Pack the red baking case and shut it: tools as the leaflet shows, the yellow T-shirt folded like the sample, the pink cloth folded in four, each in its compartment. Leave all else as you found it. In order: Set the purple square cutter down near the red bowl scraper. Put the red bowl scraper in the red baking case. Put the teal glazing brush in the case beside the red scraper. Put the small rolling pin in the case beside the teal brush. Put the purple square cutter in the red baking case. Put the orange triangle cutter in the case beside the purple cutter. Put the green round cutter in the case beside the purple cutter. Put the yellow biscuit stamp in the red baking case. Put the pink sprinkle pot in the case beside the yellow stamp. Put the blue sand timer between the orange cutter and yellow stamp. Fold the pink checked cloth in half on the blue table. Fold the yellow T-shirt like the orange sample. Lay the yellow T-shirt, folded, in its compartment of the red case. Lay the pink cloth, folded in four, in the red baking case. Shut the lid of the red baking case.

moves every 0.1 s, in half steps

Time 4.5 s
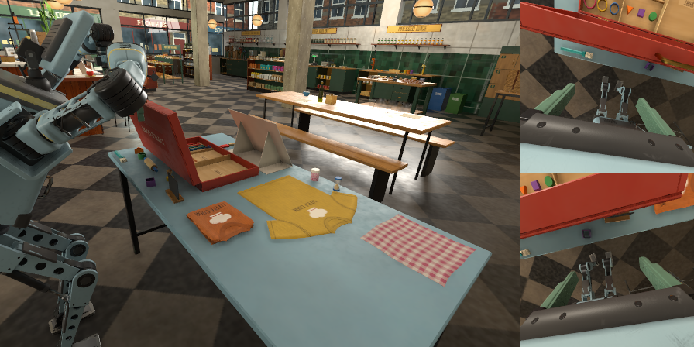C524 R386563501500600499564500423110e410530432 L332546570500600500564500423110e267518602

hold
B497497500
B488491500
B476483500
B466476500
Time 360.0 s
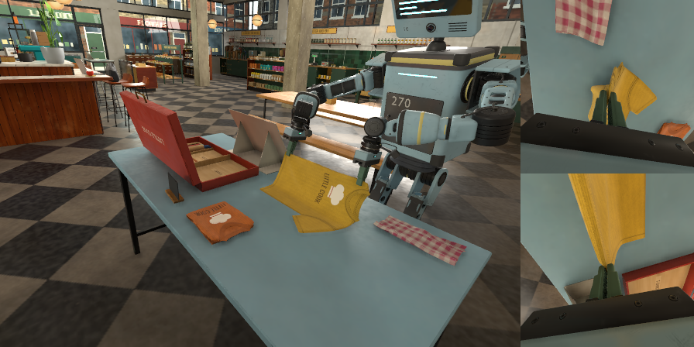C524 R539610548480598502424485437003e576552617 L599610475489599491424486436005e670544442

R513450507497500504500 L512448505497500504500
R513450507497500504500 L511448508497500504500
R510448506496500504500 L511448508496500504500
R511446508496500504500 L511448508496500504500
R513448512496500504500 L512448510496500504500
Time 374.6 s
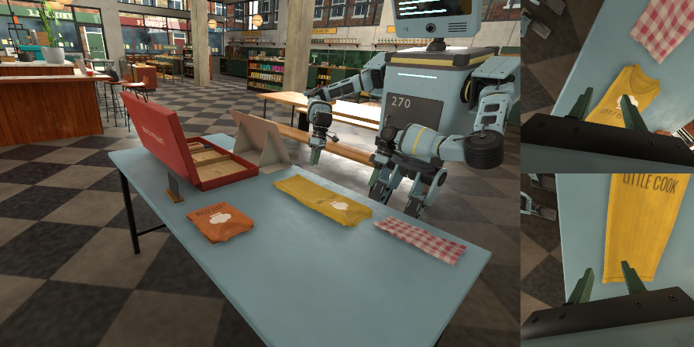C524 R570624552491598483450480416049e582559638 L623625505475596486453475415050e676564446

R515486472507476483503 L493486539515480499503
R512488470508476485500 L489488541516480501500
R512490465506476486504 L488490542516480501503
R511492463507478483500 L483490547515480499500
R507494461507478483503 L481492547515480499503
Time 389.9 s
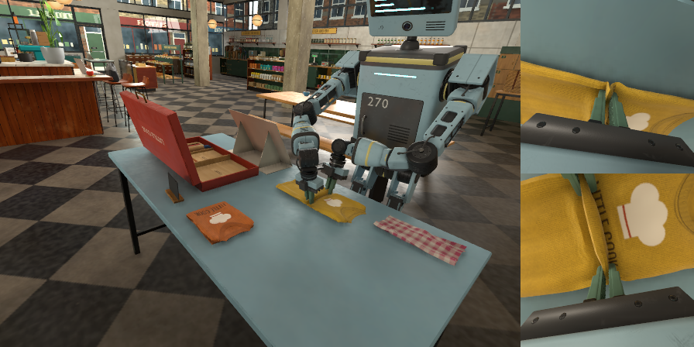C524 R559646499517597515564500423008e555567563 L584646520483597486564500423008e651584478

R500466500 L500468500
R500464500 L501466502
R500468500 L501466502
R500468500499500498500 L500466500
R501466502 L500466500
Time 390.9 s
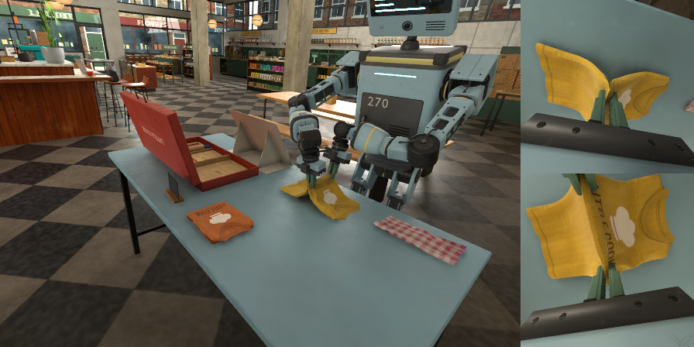C524 R559626499517598514564500423008e548559567 L583626520482597486564500423008e646575472

R501484502 L501484502
L500492500
hold
hold
hold
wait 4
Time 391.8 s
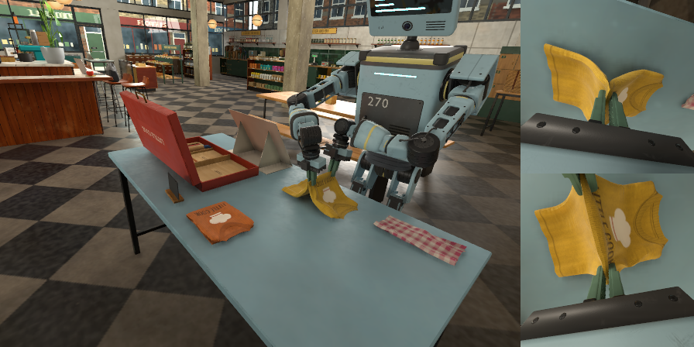C524 R559624500517597514564500423008e548558567 L584624520483597486564500423008e646574472

R502484499 L499482503e489484492
R503466496501500502500 L499464503501500502500e481466485
R500452496 L498450501e483464484
R501446497 L500448500e486472489
R500446500502502499500 L500446500e483466488
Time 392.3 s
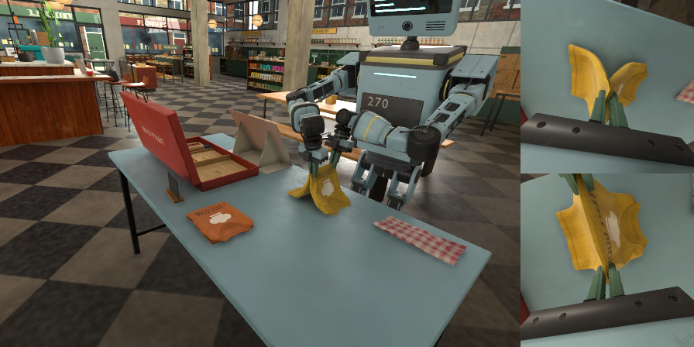C524 R559613499516598514564501423008e546554567 L583613520482597486564501423008e642568469

R497446499 L497444499e479454486
R498444496 L496444497e482454487
R498444496499502498500 L498444496499502498500e482452487
R494442496499508498500 L500442491499508498500e484442481
R488440495498512496500 L498440483496514497500e487430475
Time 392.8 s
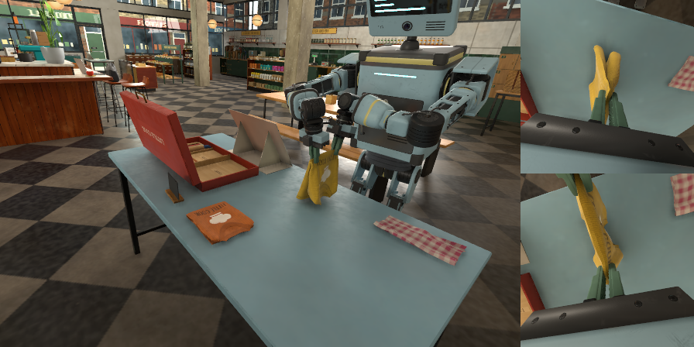C524 R558597498518597513561500420008e543547567 L583597519482597486561500421008e637554464

R485444492496518496500 L497444477496518496500e494430474
R483452493494522496500 L497452472496522496500e500444478
R482464491494522496500 L496462470496522496500
R483474488496520496500 L494472470496520496500
R483480488496520497500 L492480466494520496500
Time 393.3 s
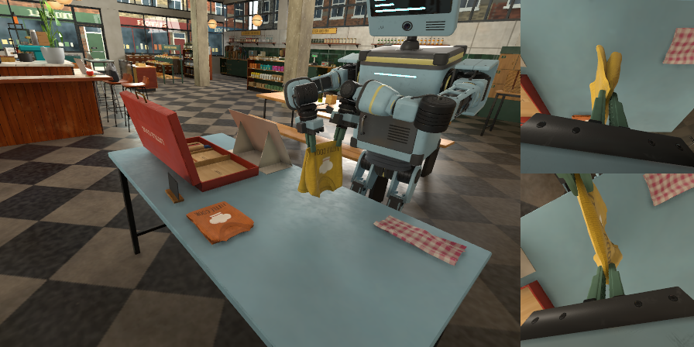C524 R553587496523597505544494410008e541543569 L582586511483597485544494411008e637541459

R480480488495522498500 L491480464495522498500
R479482486492522497500 L491482464495522498500
R479486486492522497500 L490484462492522497500
R480486483495522498500 L487488462492522497500
R479488484495522498500e496488502 L486488458495522498500
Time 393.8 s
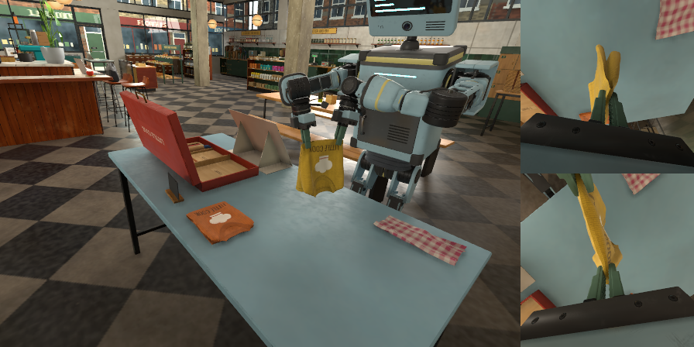C524 R547582492525597494524488404008e540541570 L579582500481597482524487404008e640535454

R479488481493522499500 L485488456495522498500
R479490481493524499500 L485490456493524499500
R479492481493524499500 L485492456491524500500
R478492482491522500500 L481490454491522500500
R479492481491522500500 L481490454493522499500
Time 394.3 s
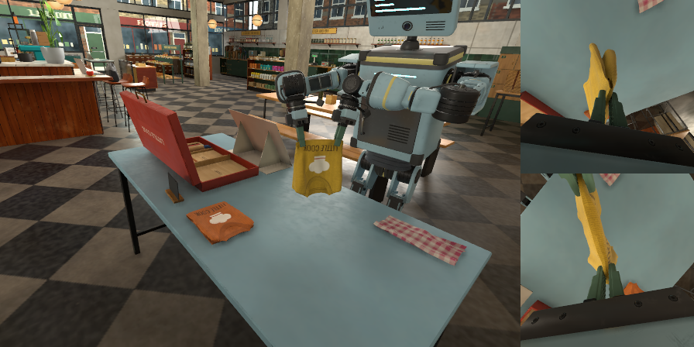C524 R542579486523596481503480402008e539540571 L574579488478595480503480402008e644531450

R481494480493522499500 L482494455493522499500
R481494480491522500500 L482494455492522502500
R481494480492522502500 L480494456492522502500
R482494482492522502500 L480494456492522502500
R485492479491522500500 L480494456492522502500e512504492
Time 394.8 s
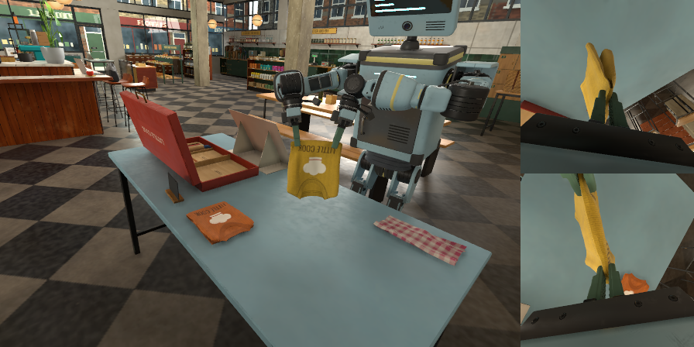C524 R537578481517594470482473405008e539540572 L569578476473594478483473405008e648529446

R483494479492522502500 L480494456492522502500e512506492
R485494479490522503500 L480496456492522502500
R485494479490522503500 L478494455492520502500
R485494479492520502500 L477494454490520503500
R485494479493520504500 L478496455491522504500
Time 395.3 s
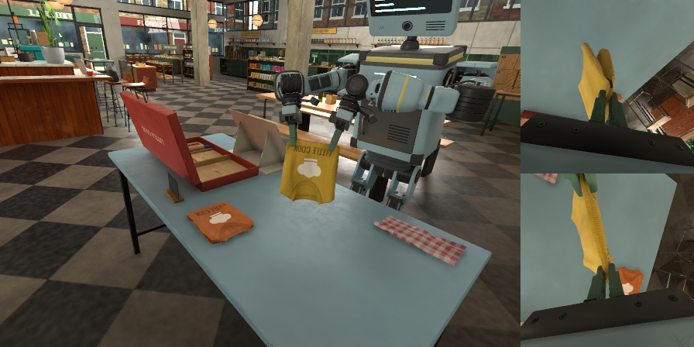C524 R532576475508591460464466413007e539540571 L562576464466591477464465413008e651529445

R484496477491522504500 L478496455493522504500
R486496476491522504500 L477496454493520504500
R486496476491520504500 L475496454491520504500
R485496474491520504500 L475496454491522504500
R487496473492522506500 L472496454492522506500
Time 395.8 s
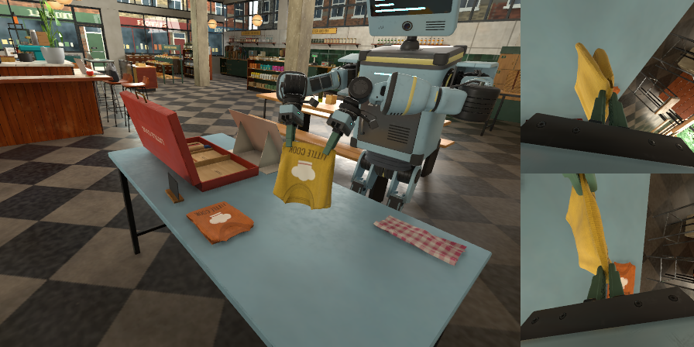C524 R528575468495588453449457425007e540541569 L555575451458588478449457425008e653528443

R487496473492522506500 L472498454492522506500
R487496473492520506500 L474498453492520506500
R488498472492520506500 L472498454492520506500
R487498473492520506500e507492483 L473500455492520506500
R489500479494516505500 L478500466495516507500
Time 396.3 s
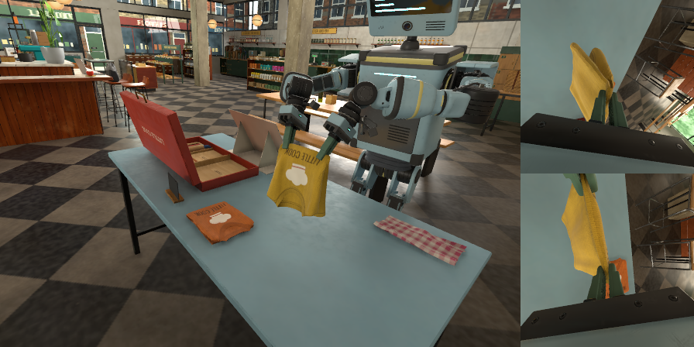C524 R524575461481584449439449439007e543540564 L548575438449584480439449439008e653530443

R493498486496510504500 L484498477496512506500
R496500493497506504500 L492498488
hold
hold
L500500500
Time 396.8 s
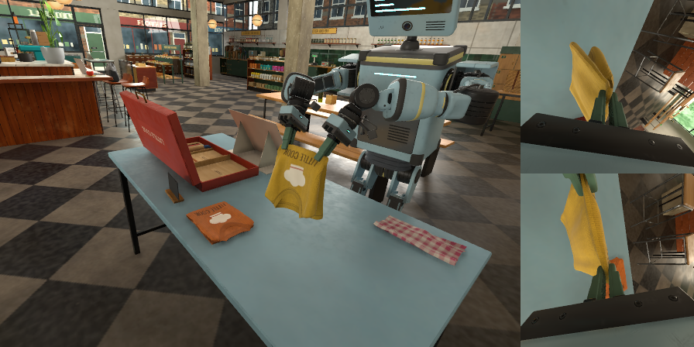C524 R524575459477583449438447443007e544540563 L546574436447583482438447442008e653530443

hold
hold
hold
hold
hold
